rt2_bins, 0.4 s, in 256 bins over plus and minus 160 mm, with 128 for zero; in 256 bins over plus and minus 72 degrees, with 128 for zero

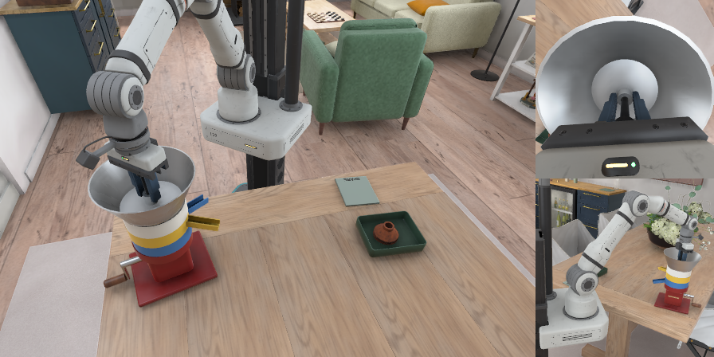R 643 144 275, 0 0 -100, 0 -100 0, 27. Base. Camera 972 600 756, -67 -35 -66, -47 88 0

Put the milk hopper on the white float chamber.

0 128 128 126 128 128 128 161 128 128 128
